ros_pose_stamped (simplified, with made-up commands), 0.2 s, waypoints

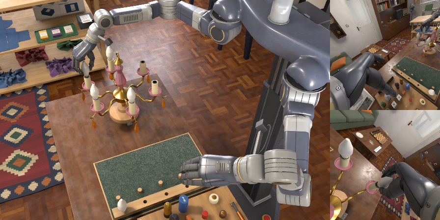R 595 -481 244, 2 -3 -100, 100 8 2, 25, tips 14 27 124, 23 67 125, 6 66 125, -10 40 60, -21 40 54. L 486 308 433, -7 -41 -91, -85 50 -16, 96, tips 15 12 123, 21 -106 124, 4 -106 125, -13 -107 122, -28 -104 102. Base. Camera 831 738 1217, -32 -62 -72, -89 45 0
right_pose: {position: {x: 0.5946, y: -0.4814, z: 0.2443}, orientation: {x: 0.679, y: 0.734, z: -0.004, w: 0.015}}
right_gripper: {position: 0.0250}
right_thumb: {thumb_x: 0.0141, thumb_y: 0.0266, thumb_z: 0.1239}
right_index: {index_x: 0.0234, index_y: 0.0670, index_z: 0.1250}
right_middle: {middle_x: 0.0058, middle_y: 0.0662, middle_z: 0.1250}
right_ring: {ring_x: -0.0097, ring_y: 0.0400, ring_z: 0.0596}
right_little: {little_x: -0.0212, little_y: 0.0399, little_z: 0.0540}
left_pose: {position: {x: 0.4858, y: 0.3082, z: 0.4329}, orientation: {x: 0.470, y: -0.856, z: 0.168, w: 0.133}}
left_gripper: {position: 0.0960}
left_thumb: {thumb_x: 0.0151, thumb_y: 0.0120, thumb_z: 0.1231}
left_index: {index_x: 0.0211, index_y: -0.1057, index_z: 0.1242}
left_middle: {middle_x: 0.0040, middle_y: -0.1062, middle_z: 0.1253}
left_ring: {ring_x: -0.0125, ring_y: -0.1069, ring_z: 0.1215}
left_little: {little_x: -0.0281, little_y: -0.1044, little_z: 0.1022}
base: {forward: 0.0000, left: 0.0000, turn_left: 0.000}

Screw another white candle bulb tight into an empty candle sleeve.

right_pose: {position: {x: 0.5954, y: -0.4809, z: 0.2464}, orientation: {x: 0.791, y: 0.612, z: 0.003, w: 0.016}}
right_gripper: {position: 0.0108}
right_thumb: {thumb_x: 0.0173, thumb_y: 0.0476, thumb_z: 0.1175}
right_index: {index_x: 0.0218, index_y: 0.0557, index_z: 0.1218}
right_middle: {middle_x: 0.0055, middle_y: 0.0571, middle_z: 0.1215}
right_ring: {ring_x: -0.0098, ring_y: 0.0401, ring_z: 0.0583}
right_little: {little_x: -0.0212, little_y: 0.0409, little_z: 0.0520}
left_pose: {position: {x: 0.4862, y: 0.3089, z: 0.4323}, orientation: {x: 0.470, y: -0.856, z: 0.169, w: 0.134}}
base: {forward: 0.0001, left: 0.0001, turn_left: 0.001}
